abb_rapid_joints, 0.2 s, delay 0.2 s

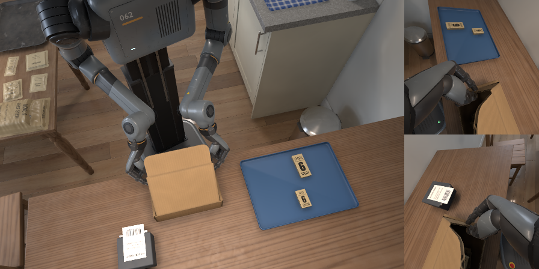R joints -38 8 -30 113 -40 -58 159, 364 -213 133, 73 25 -64, -18 -83 -53, 0, tips 14 37 123, 24 52 125, 6 45 64, -14 42 56. L joints -10 15 -51 102 -26 -64 150, 434 22 135, 47 -60 -64, -30 -79 53, 0, tips 15 -35 123, 24 -50 124, 6 -45 64, -14 -43 56. Torso joints 880. Base. Camera 786 -188 1147, -43 21 -88, 49 87 -3
T_ROB_R: MoveAbsJ [-37.9,8.3,-29.8,113.1,-40.0,-58.0,159.0], vmax, fine, tool0;
T_ROB_R: g_MoveTo 0.0;
T_ROB_R: Set_thumb [14.0,36.7,123.4];
T_ROB_R: Set_index [23.9,51.8,124.8];
T_ROB_R: Set_middle [5.6,45.0,63.5];
T_ROB_R: Set_ring [-13.5,42.5,56.2];
T_ROB_L: MoveAbsJ [-10.0,14.9,-50.6,102.4,-25.6,-63.7,150.2], vmax, fine, tool0;
T_ROB_L: g_MoveTo 0.0;
T_ROB_L: Set_thumb [14.6,-35.3,123.1];
T_ROB_L: Set_index [23.7,-49.7,123.7];
T_ROB_L: Set_middle [5.6,-44.8,63.6];
T_ROB_L: Set_ring [-13.5,-42.6,56.2];
Set_torso [879.9];
Set_base [0.0,0.0,0.0];

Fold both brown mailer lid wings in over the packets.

T_ROB_R: MoveAbsJ [-38.2,9.5,-30.3,113.7,-38.7,-58.2,159.0], vmax, fine, tool0;
T_ROB_R: g_MoveTo 0.2;
T_ROB_R: Set_thumb [13.7,33.6,123.9];
T_ROB_R: Set_index [23.9,54.5,125.1];
T_ROB_R: Set_middle [5.6,45.0,63.4];
T_ROB_R: Set_ring [-13.4,42.5,56.1];
T_ROB_L: MoveAbsJ [-9.6,14.9,-50.6,102.2,-24.2,-63.8,149.3], vmax, fine, tool0;
T_ROB_L: Set_thumb [21.1,-45.2,120.2];
T_ROB_L: Set_index [23.7,-44.9,121.8];
T_ROB_L: Set_middle [5.6,-44.9,63.6];
T_ROB_L: Set_ring [-13.4,-42.6,56.1];
